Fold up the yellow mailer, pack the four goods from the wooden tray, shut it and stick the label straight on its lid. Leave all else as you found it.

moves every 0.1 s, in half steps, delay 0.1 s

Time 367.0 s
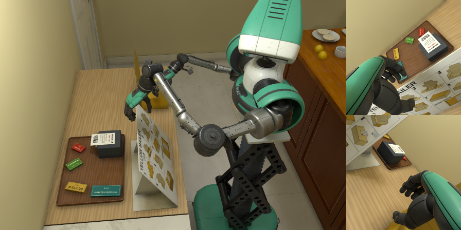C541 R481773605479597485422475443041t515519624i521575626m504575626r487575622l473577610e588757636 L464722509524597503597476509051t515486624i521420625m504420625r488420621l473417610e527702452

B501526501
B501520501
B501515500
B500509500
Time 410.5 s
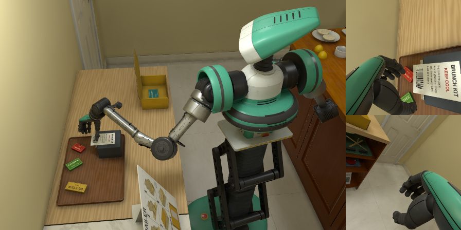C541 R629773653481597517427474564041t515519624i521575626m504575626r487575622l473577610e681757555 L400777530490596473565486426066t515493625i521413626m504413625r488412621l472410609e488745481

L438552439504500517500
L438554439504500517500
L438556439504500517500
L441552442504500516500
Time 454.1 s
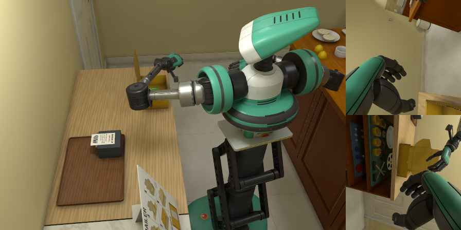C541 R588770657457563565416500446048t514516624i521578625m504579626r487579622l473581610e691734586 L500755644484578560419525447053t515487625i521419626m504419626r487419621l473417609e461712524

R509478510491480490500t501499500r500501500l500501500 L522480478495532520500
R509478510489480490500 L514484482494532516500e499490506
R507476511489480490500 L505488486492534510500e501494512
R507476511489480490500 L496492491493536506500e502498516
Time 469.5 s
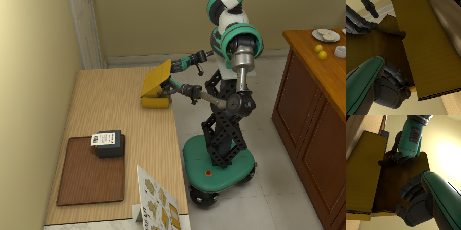C541 R493774666404527503488466407021t515530622i521566624m504566624r487566622l473568609e610756734 L477782625405526481524519405000t514466623i521455622m504452625r488451619l473448609e573741545

Rt500497502m500502501
Rt500498501e493500509
Rm500501500
Rm500501500e495500510
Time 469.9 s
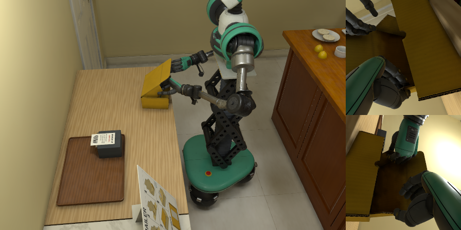C541 R493774667404526503488465407030t515524624i521569625m504569625r487570622l473572609e612755732 L477782625405525481524518405000t514466623i521455622m504452625r488451619l473448609e573741545

hold
Re495502510
hold
Re495502508
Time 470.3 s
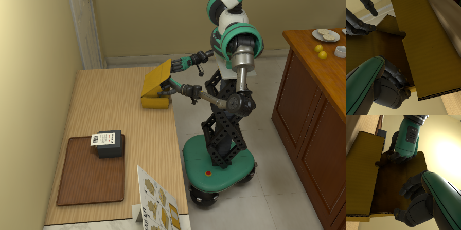C541 R493774666404526503488465407030t515524624i521569625m504570625r487570622l473572609e611755734 L477782625405525481524518405000t514466623i521455622m504452625r488451619l473448609e573741545

R504490496490502499500t500499500i500501500l500501500 Lt505468485i498519487m501509495r500503499l500501500
R517478489476504498500e514490495
R525468486466504499500e521484494
R527466486462506499500e523484490 Lt506468485m503510494l500501500
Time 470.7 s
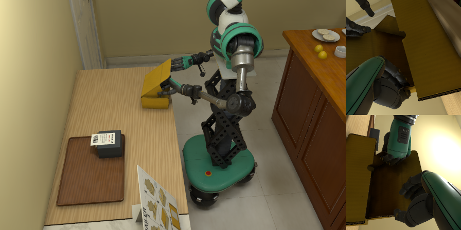C541 R495771665404528501486455412032t515523624i521570625m504570625r487570622l473573609e612754734 L477782625405526481524518405000t514466623i520455622m502452625r488451619l473449609e573741545

R519474488470504499500e514490495
R509488493486502501500e497500508
Re486504521
R498500500e482506524 Li498519487m501509495r501504498l500501500
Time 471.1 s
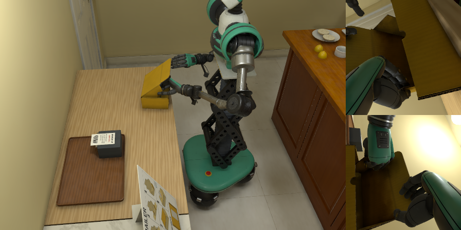C541 R499767663404528499484441421032t515523624i521570625m504570625r487570622l473573609e614752734 L477782625405525481524518405000t514466623i520455622m504452624r488451619l473450609e573741545

Re480504526
Re477504528
Re475504532 Lm498507496l500501499
R500496498494500499500m500501500r500501500e475506528
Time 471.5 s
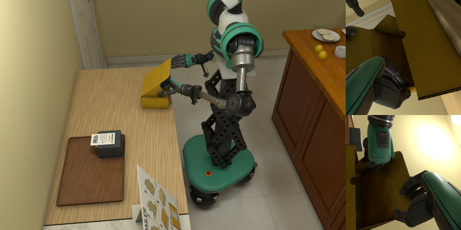C541 R499766663404528499484441421032t515523624i521570625m504570625r487570622l473573609e610753739 L477782625405525481524518405000t514466623i521455622m508452624r488451619l473451609e573741545

R503484490480502496500e483506515
R501472484468502495500e490508497
R494466479464502493500e493512483
R488466477463502491500
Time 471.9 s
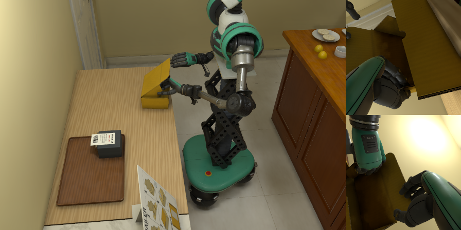C541 R499763661405530495481429432032t515523624i521570625m504571625r487570621l473573609e606754742 L477782625405525480525518405000t514466623i521455622m505452624r488451619l473451608e573741545

R486466477463500489500
R486466477463500489500
R484468476463500491500
R488472481467500491500
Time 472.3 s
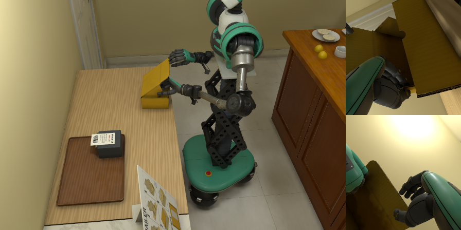C541 R496756656407536487474415454032t515523624i521570625m504571625r487571622l473573609e606758736 L477782625405525480525518405000t514466623i521455622m505452624r488451619l473451608e573741545

R493484489480500494500e484512495
Re476510518
R498496496496500500500e474508518
R493484489482500496500e485510493
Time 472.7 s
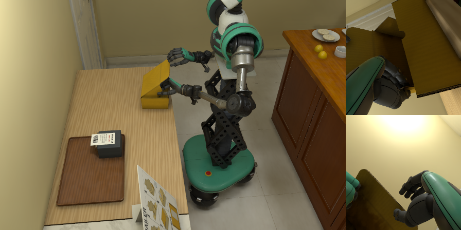C541 R495753653409537483471411465032t515523624i521570625m504571625r487571622l473573609e603760734 L477782625405525480525518405000t514466623i521455622m505452624r488451619l473451608e573741545

R487476483471500491500t500499500i500501500m500501500r500501500l499501500e490512475
R489478485467500487500e490512477
R493488493469498483500t500498500i500502500m500501500r500501500l500502500e493506489 Lt507467485i498520487r501505497
R495506508474494478500m500501500r500501500e510496497
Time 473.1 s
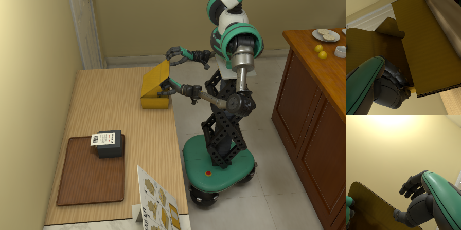C541 R493749650412539475464408483035t515522625i521571625m504571625r487572622l472574609e600762731 L477782624405525480525518405000t514466623i521455622m505452624r488451619l473451608e573741545

R495518516478492476500e520490496
R485524509486494481500e511496487
R472526496493498487500e487510483
R459528484496500496500e455522492 Lm500507497r500504498l501500500
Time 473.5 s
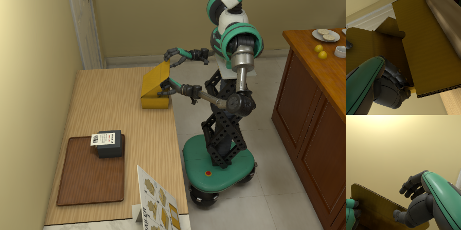C541 R491753652420548465451413493036t515521624i521572625m504572625r487573622l473575609e602762729 L477782625405525480525518405000t514466624i520455622m505452624r489451619l473451608e573741545

R459526482e450524496
R475514490e470514495
Re492504497
hold
